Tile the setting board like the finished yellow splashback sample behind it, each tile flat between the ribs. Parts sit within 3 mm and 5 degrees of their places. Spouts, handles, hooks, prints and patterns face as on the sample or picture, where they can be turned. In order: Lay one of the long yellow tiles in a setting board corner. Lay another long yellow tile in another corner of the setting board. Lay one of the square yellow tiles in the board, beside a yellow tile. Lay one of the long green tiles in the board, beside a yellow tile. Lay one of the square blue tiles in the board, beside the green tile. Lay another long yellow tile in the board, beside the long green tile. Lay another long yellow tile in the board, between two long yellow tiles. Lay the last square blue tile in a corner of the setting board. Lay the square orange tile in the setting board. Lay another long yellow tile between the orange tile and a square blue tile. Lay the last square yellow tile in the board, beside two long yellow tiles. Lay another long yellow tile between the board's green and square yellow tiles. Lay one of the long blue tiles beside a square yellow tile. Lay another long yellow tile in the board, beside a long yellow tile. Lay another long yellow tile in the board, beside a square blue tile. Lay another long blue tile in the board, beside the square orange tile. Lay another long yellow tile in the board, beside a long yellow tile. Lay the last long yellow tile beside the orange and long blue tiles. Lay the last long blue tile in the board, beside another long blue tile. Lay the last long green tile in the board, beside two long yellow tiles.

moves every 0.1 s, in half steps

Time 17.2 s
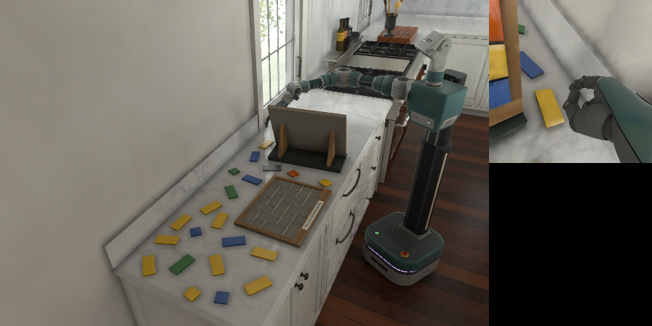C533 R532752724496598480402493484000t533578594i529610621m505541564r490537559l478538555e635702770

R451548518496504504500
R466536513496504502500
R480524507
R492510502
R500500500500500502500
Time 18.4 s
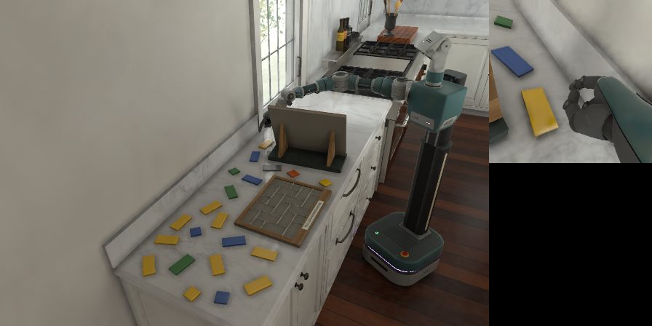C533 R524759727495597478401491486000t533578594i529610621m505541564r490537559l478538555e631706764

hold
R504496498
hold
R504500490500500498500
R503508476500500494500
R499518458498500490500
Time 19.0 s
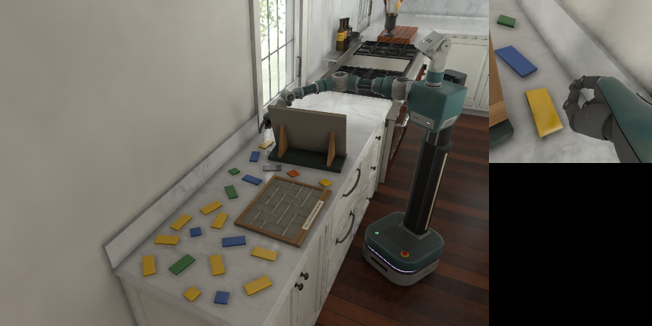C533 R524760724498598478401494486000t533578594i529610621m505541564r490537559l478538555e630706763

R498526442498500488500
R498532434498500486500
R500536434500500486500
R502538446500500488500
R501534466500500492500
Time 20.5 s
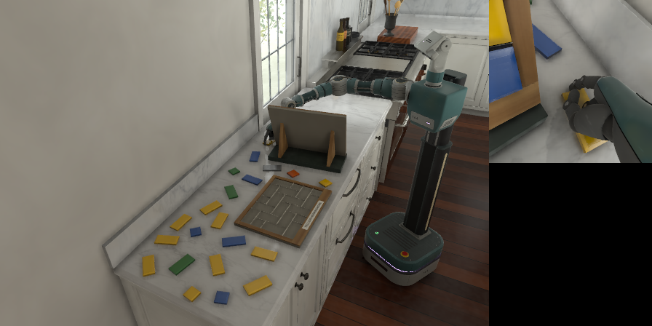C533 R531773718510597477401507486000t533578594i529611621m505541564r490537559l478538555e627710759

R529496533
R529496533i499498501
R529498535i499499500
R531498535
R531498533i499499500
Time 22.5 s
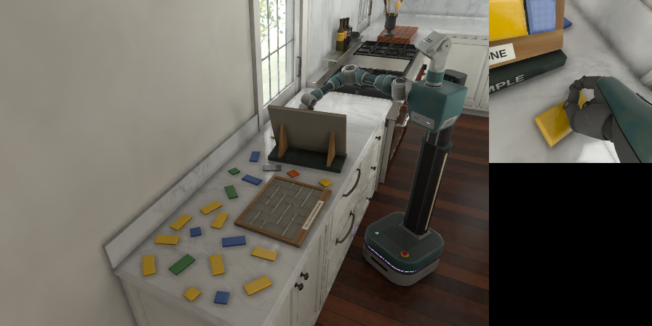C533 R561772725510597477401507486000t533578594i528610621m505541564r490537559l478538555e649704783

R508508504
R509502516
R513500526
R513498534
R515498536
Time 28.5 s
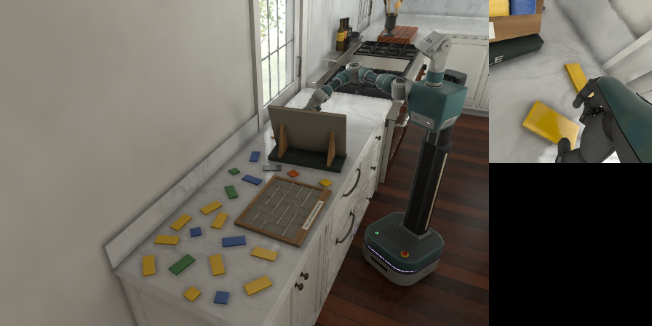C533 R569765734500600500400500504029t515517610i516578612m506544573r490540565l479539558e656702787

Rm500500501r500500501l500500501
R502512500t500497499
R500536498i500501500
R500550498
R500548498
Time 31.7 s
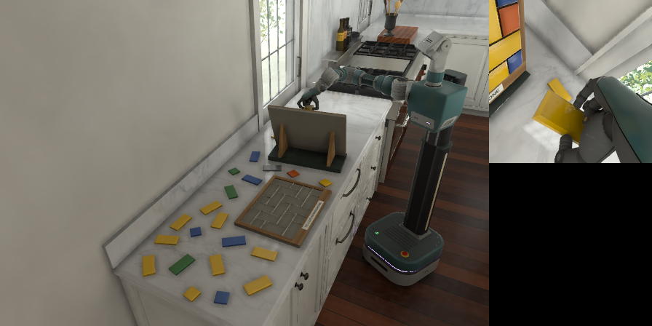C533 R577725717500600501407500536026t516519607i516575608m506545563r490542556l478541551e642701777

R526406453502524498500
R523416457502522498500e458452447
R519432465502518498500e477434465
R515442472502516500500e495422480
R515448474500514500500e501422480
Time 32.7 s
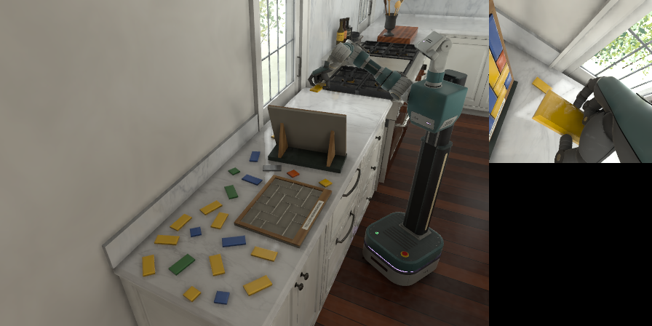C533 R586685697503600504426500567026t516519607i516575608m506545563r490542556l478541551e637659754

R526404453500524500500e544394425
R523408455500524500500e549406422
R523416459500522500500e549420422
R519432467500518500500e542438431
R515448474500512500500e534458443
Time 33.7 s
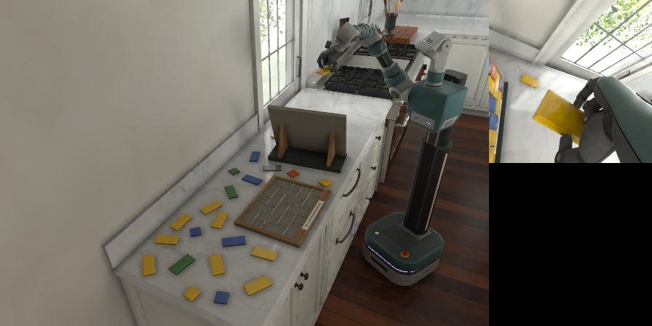C533 R591661686504600503443499582026t516519607i516575608m506545563r490542556l478541551e653632729

hold
hold
R504500498
hold
hold
hold
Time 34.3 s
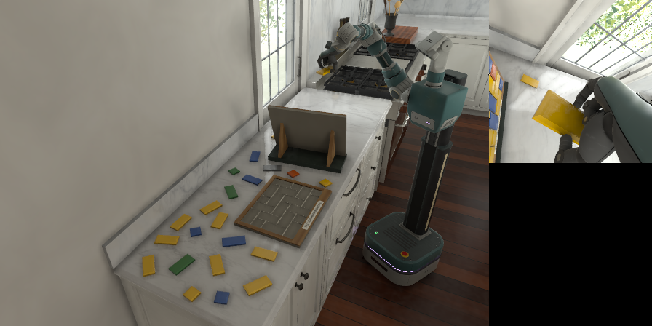C533 R592661686504600504443499582026t516519607i516575608m506545563r490542556l478541551e653632729

B502502499
B506506497
B513512494
B521519490
B528525487
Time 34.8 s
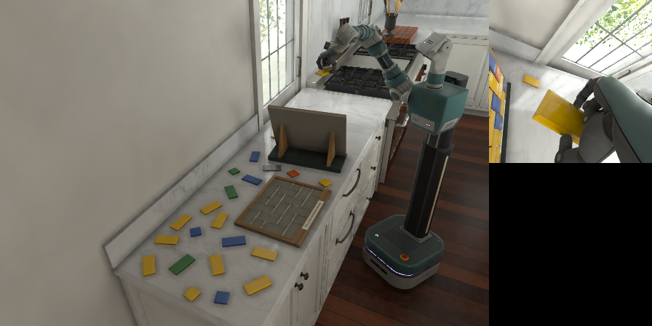C533 R589661681504600503445499583026t516519607i516575608m506545563r490542556l478541551e651632723

B534530484
B539535482
B544539480
B547542478
R504498498 B550544476
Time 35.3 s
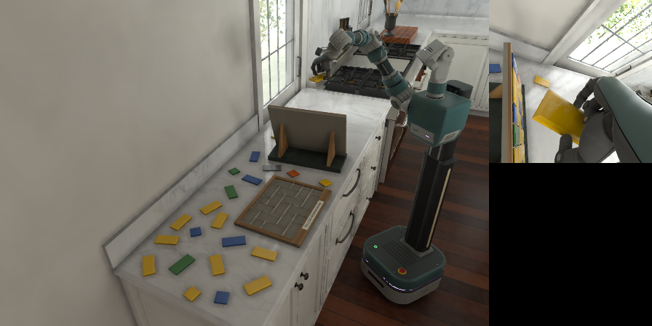C533 R579661663504600503451499587026t516519607i516575608m506545563r490542556l478541551e645632702

B552546475
B553546475
B552546476
B551545476
B549543477
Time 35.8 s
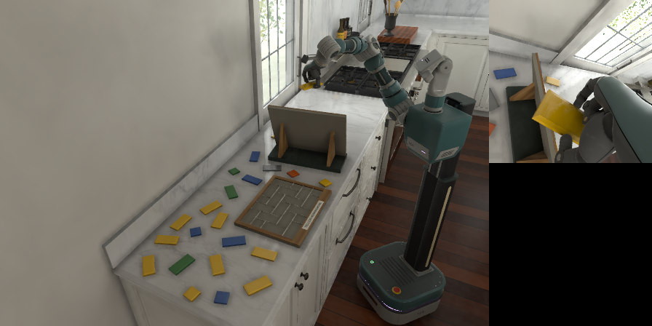C533 R565661642505600503459499591026t516519607i516575608m506545563r490542556l478541551e634632675

B546540478
B542537480
B537533482
B532528485
B525523489
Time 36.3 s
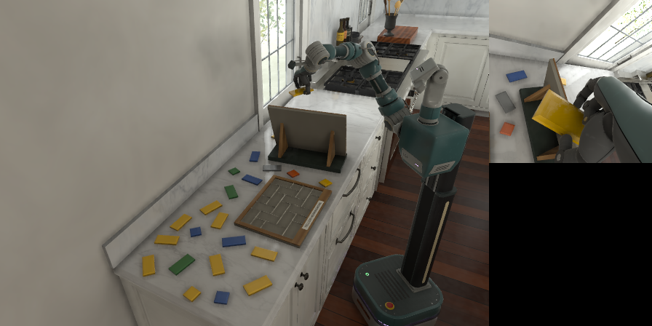C533 R553661628505600503465499594026t516519607i516575608m506545563r490542556l478541551e624632656

B518517492
B511511494
hold
hold
hold
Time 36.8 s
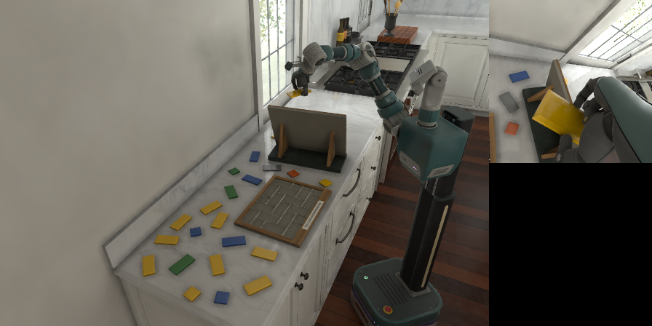C533 R551661626505600502467499594026t516519607i516575608m506545563r490542556l478541551e621632651

hold
hold
hold
hold
hold
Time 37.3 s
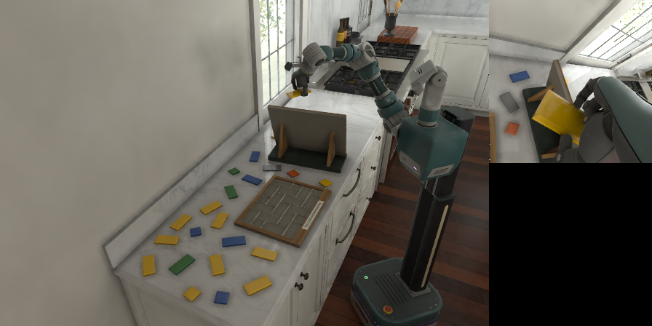C533 R551661625505600502467499594026t516519607i516575608m506545563r490542556l478541551e621632650

hold
R500508484
R496522468502500500500
R492536449503500497500
R489546437503500497500
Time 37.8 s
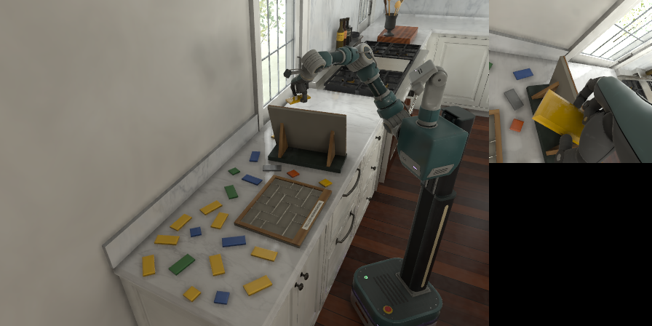C533 R549667618506600504467498594026t516519607i516575608m506545563r490542556l478541551e618632647

R488556425503500497500
R487560419505502497500
R486562417505502495500
R486562415503500495500e462520427
R486564417503500497500
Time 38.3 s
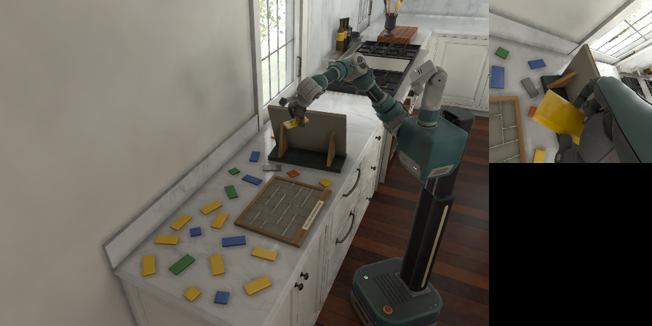C533 R544684596510599508467496594026t516519607i516575608m506545563r490542556l478541551e608636630

R487562419503500497500
R485564419503498497500
R485566419503496497500
R486570423501492498500
R489574429500486498500
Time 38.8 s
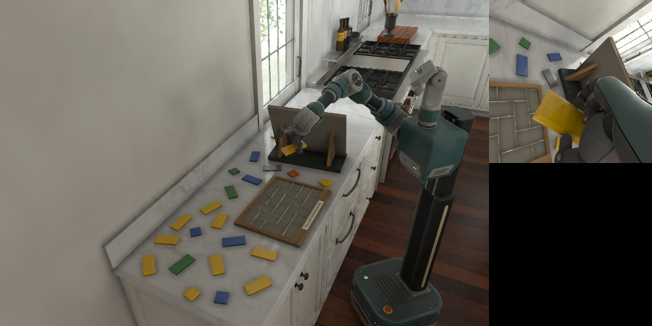C533 R540702576512599511463494593026t516519607i516575608m506545563r490542556l478541551e599646611

R490580434500480500500
R491584438498474500500e470552468
R490584441496472499500
R490584443496472499500e472556476
R490584443498472500500e471560474
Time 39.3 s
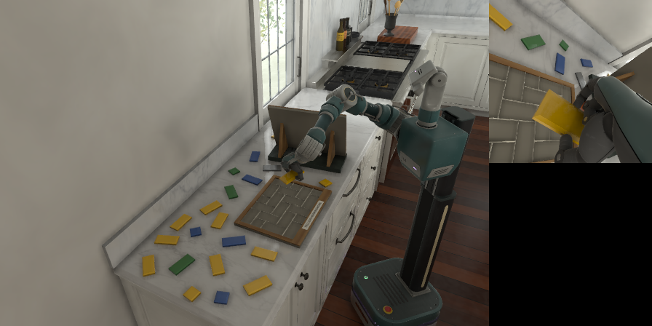C533 R536725560511599512442496581026t516519607i516575608m506545563r490542556l478541551e592659602

R492586442498470500500e475562471
R490586441498470499500e477570473
R490586443498470499500e474584477
R489586445496472499500e474592477
R491586447496474499500e480598478
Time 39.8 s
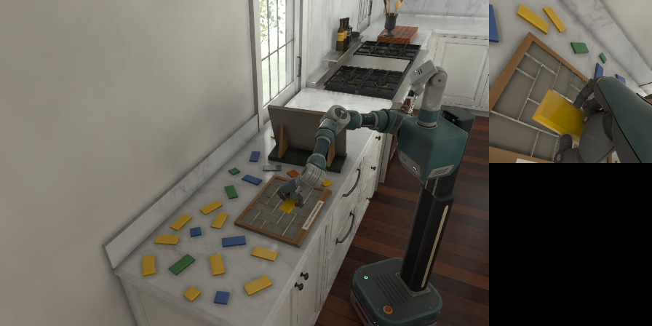C533 R533749544510599513422499562026t516519607i516575608m506545563r490542556l478541551e586679596

R493580452498476500500e489592478
R493574463498480500500e493586479
R497560478498488500500e497566486
R500546490500494500500e501554494
R501522498
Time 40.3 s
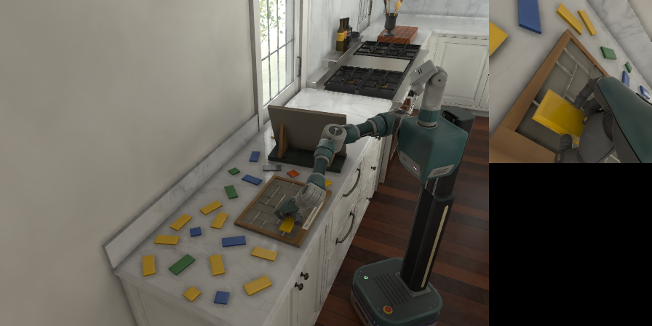C533 R532765537509599514414500552026t516519607i516575608m506545563r490542556l478541551e584698592

hold
hold
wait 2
R502500501
R501498504
hold
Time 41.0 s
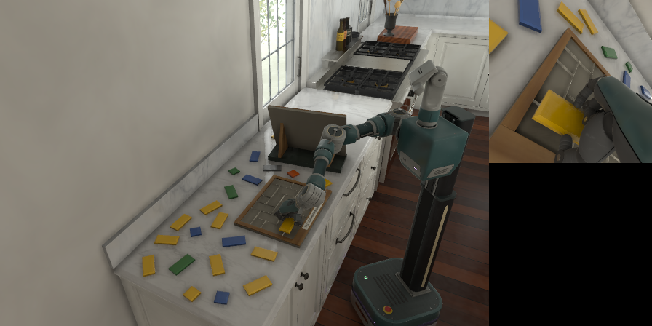C533 R531766537508599514415500552026t516519607i516575608m506545563r490542556l478541551e584700593

hold
hold
R511500493499498502500
R515504486e501512498
R517504486499498504500e501518494
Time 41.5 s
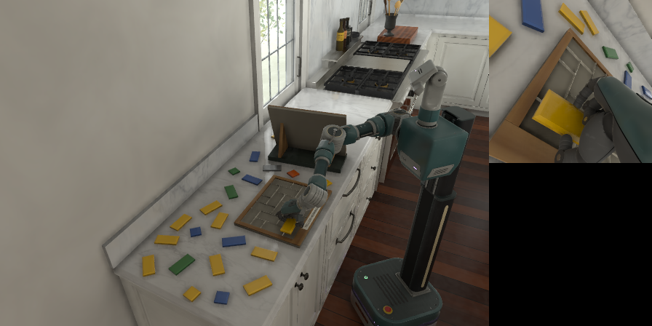C533 R533766536507599513414500551026t516519607i516575608m506545563r490542556l478541551e583700593

R515504486e504514493
R511500493500498502500e501508496
hold
hold
hold
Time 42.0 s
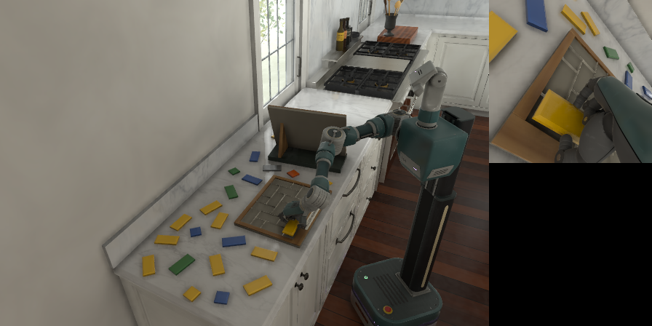C533 R535767534506599513413499550026t516519607i516575608m506545563r490542556l478541551e584702592

R502510501
R503520503e500526502
R503522503e500530502
R502518501e502524500
R501512498e503520495
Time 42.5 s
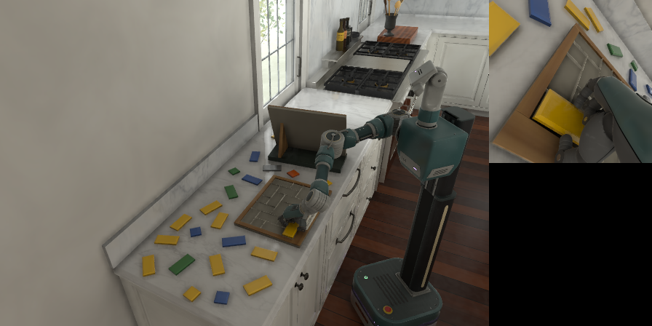C533 R535771535506599513413499550026t516519607i516575608m506545563r490542556l478541551e583706593

R499506496e504518493
hold
R502502500
R502500500
hold
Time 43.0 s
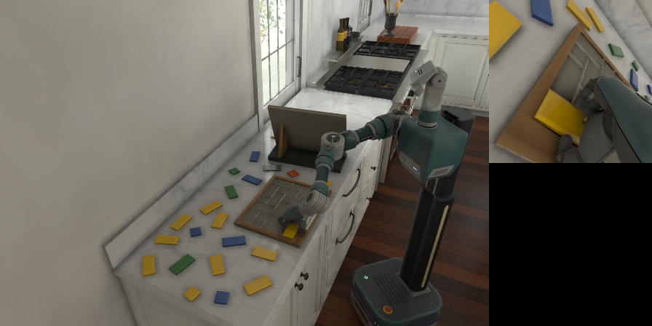C533 R534772534506599513413499550026t516519607i516574608m506545563r490542556l478541551e584709592

Rt500511497i502489496r500501500l500501500
Rt500504499i501496499l500501500
Rt500499500i500501500r500499500l500499500e502510500
R502496500t499499500r500499500l500499500
R502494500t499498501i500502500e502508500
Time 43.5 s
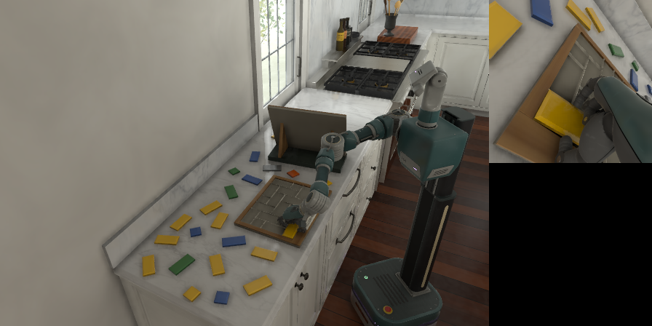C533 R534772534506599513413499550028t515517607i516576608m506545563r490542556l478541551e584710593

R502492500t500498501i500502500e502504500
R504490501t500496503i499504502e501504496
R504476501t500497502m500499505r500500503l501500503
R504460501t500498501i499502502m500500506r500499504l501499503
R505438503500506500500m500500506r500499507l501499506
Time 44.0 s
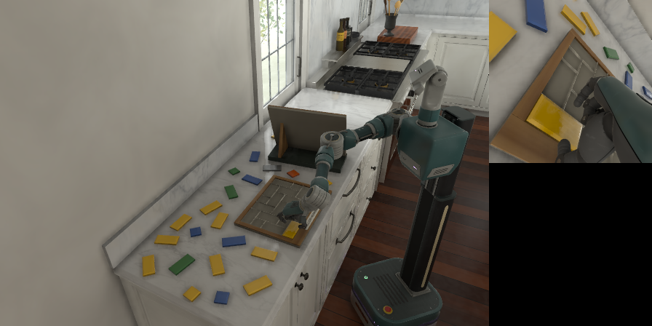C533 R534765535506599513414499550034t515513610i515580610m506544568r490541560l478540554e583708594

R507418504500512500500m500500506l500500504
R508402508498522500500m500499505r500500504l500500503
R511396512496528501500r500500502l500500502
R513394513496534501500r500500502e509438486
R514392515496536501500e512436483
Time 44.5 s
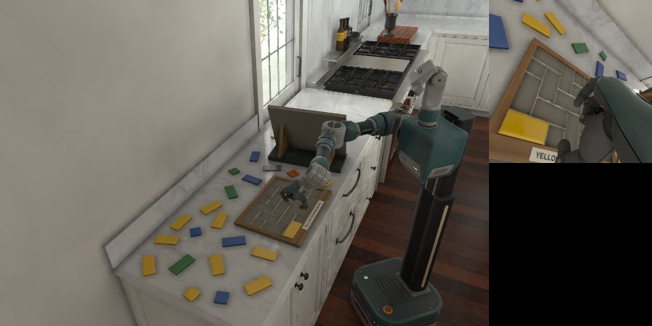C533 R536739537507599508428499570034t515513610i515580610m506544574r490540565l478540558e584694593

R516390515496538501500l501500501e520424479
R516392515496538501500e531404476
R517392519499538502500l501499501e543396473
R516392523497536503500e549400472
R516396533496534501500e550412484
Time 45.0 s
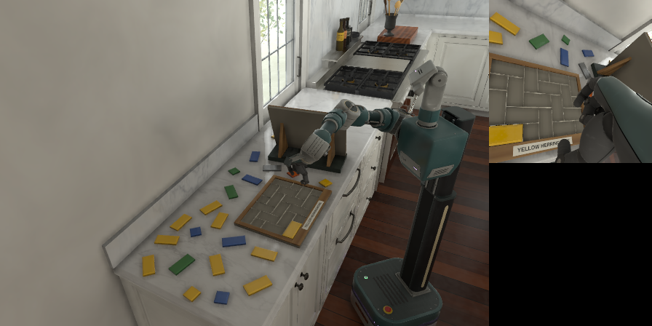C533 R539710543507600502457501590034t515513610i515580610m506544574r490540566l479539560e592669588

R515404546496530501500e545420497
R515416562496524501500e533428525
R515430579498520500500e521436553
R514446593498514500500
R512460600
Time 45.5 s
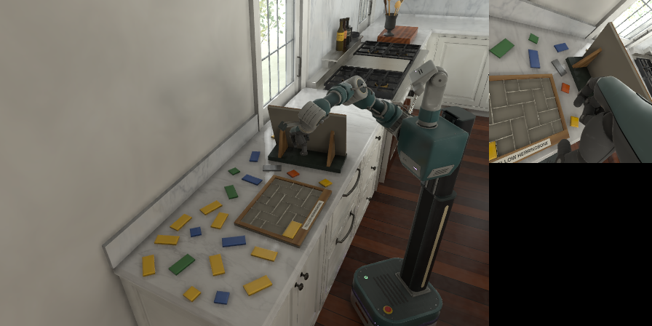C533 R542691562505600498474503597034t515513610i515580610m506544574r490540566l479539560e600649599

R511476604
R511486606500496498500
R509490607498494500500
R509490607498494500500
R511492604500494500500e521488596
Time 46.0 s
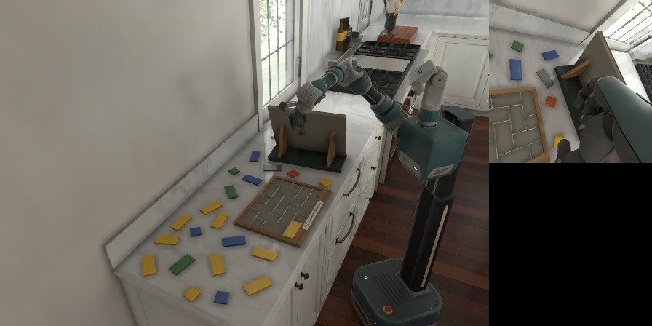C533 R544688592506600497471505595034t515513610i515580610m506544574r490540566l479539560e603641629

R509492605e524494591
R509492605500496500500e524500591
R509492605500494498500e526506590
R509492607500494498500e529512588
R509492607500494500500e531516585
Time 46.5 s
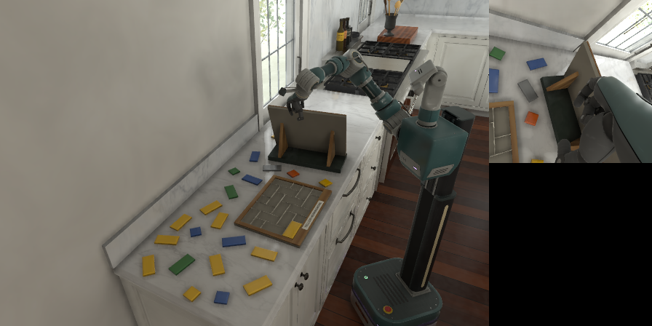C533 R546686620507600496466506594034t515513610i515580610m506544574r490540566l479539560e611641654

R509492605500494500500e532520583
R509492605500494500500e531528579
R509492605500494500500e524544583
R509492607500496500500e523548579
R509492607500496500500e524552572
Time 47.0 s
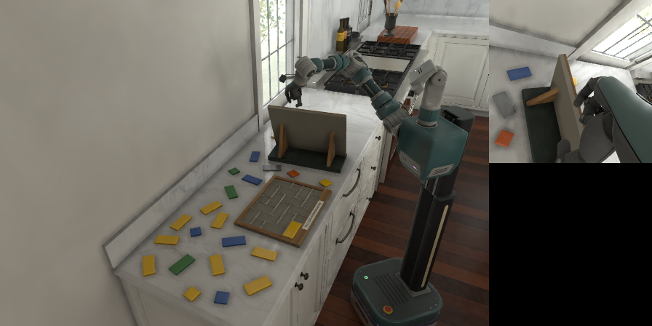C533 R547684649508600495461507592034t515513610i515580610m506544574r490540566l479539560e619649675

R511492606500494500500e522558567
R511492604500494500500e517564562
R509492607500494498500e519558553
R509496607500494498500e521554544
R509502605500494500500e520554540
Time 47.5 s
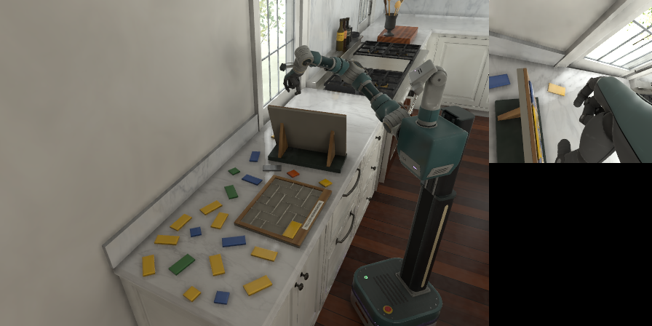C533 R549683678510599494456509589034t515513610i515580610m506544574r490540566l479539560e624664690

R506512603500492502500e513560538
R502522602500492502500e512564534
R499538597500490502500e514566532
R495552590503490503500e513564528
R492566578503490503500e516564525
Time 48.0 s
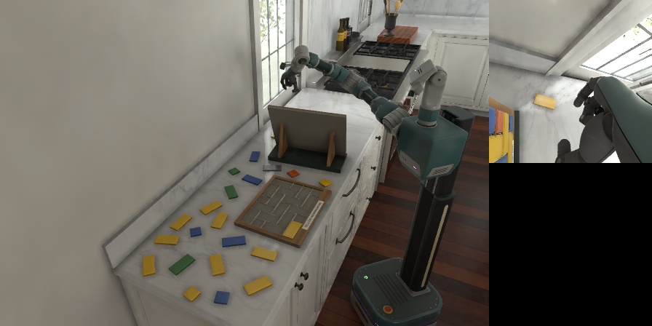C533 R548692705509600495448508585034t515513610i515580610m506544574r490540566l479539560e628680699

R490578568503488503500
R487586559503488505500
R485590551501488506500
R484592545501488506500
R484594543503488505500
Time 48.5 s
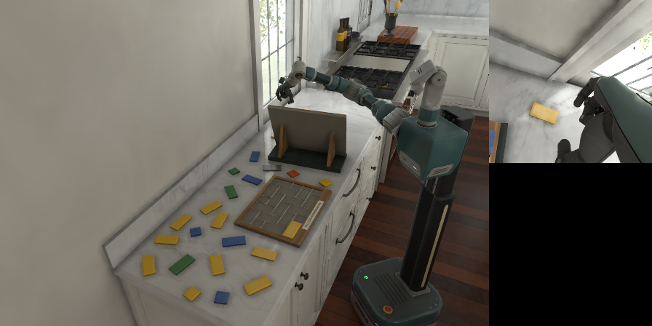C533 R544716720506600498438506579034t515513610i515580610m506544574r490540566l479539560e634695704

R484594543503488505500
R484594543501488506500
R484594545501488506500
R484594545501488506500
R484594545501490506500
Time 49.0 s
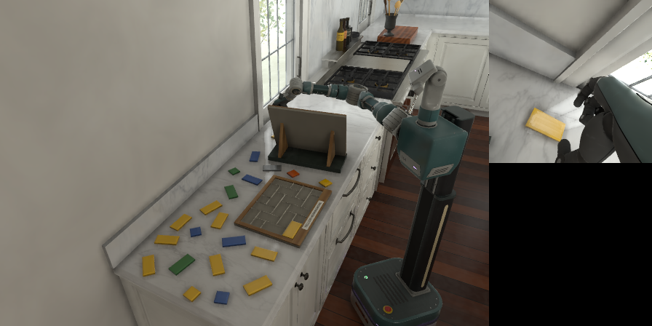C533 R539742732503600499429503571034t515513610i515580610m506544574r490540566l479539560e638702706

R485586541501490506500
R491552523
R498516507
hold
hold
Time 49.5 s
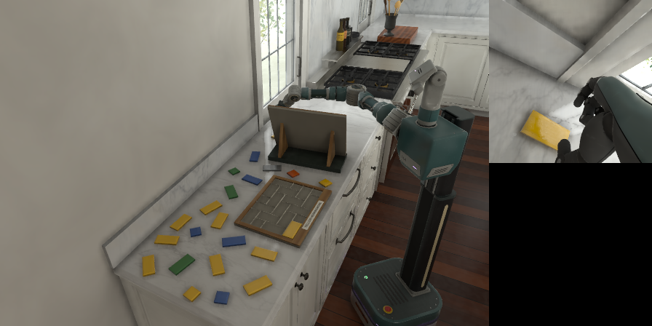C533 R537752737501600500427501568034t515513610i515580610m506544574r490540566l479539560e637702706

hold
R503498497
R500516502500498502500
R495546514500494502500
R494562518500494502500
R497554511500496502500
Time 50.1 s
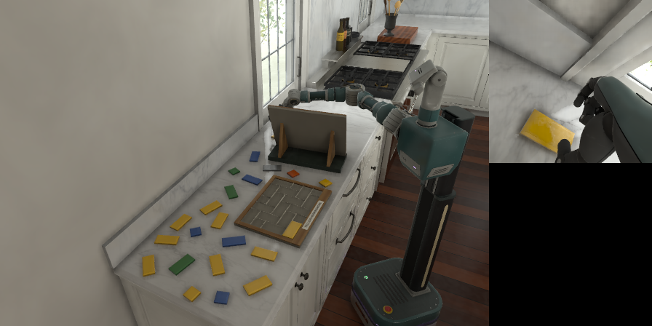C533 R535760740500600500425500566034t515513610i515580610m506544574r490540566l479539560e635701705

R500532502
R503512497
hold
hold
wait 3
R505496495
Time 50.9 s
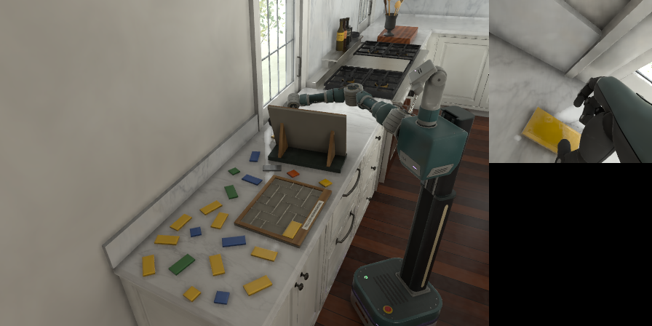C533 R535765740500600500424500565034t515513610i515580610m506544574r490540566l479539560e634701705

hold
hold
hold
R509522496
R515546494500502500500
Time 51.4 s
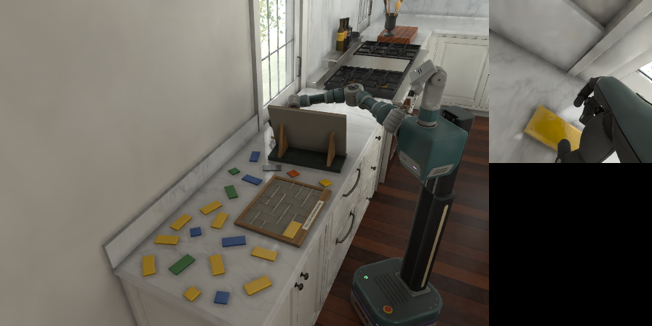C533 R536768739500600500424500565034t515513610i515580610m506544574r490540566l479539560e635702705

R518550496500504500500
R514538497
R509526496
R505514497
R503504497
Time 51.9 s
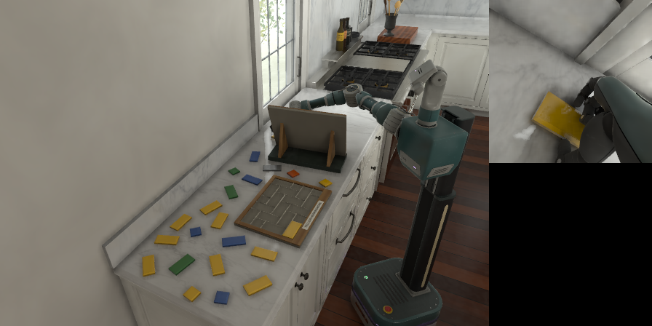C533 R538776739500600500425500566033t515513609i515580610m506544574r490540566l479539560e634702705

hold
hold
Rt501504497i501495497
hold
Rt501505498i501495498
Rt500499501i501495500
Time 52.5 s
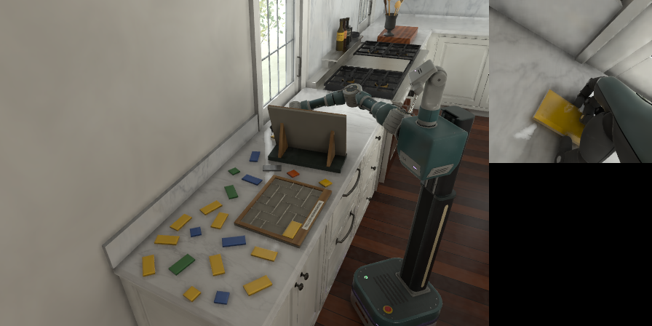C533 R538777739500600500425500566028t516517607i516576607m506544574r490540566l479539560e634702704

Rt500503500i500498500
Rt501509498i501493498m500500498r500500498l500500498
Rt502515496i502489495m500500497r500500497
Rt501515496i502487495m500500497r500500497l501500497
R505486497t501515496i502486495m500500497r500500497
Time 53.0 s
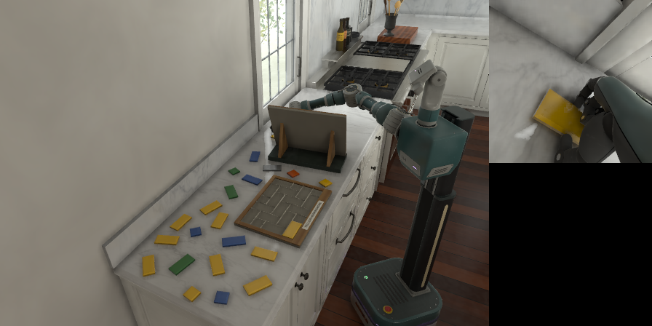C533 R538777739500600500425500566025t516519607i516575607m506544571r490540563l479539557e634702705

R505470497m500500497r500500497l501501497
R507448494m500500497r500500497
R510428491500502500500m500500497r500500497l500500498
R518412488500506500500m500500497r500501497l500500498
R530406480500510500500
